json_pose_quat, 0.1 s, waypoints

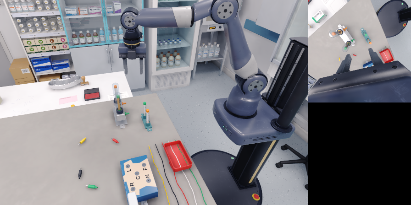R 588 -101 305, 0 0 -100, -99 17 0, 56. Base. Camera 648 677 730, -16 -77 -61, -98 19 1
{"arm": {"position": [0.588, -0.101, 0.305], "rotation": [0.001, 0.645, -0.764, -0.001], "gripper": 0.056}, "base": [0.000, 0.000, 0.000]}

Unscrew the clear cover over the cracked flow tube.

{"arm": {"position": [0.643, -0.103, 0.247], "rotation": [0.000, 0.402, -0.916, 0.003]}}
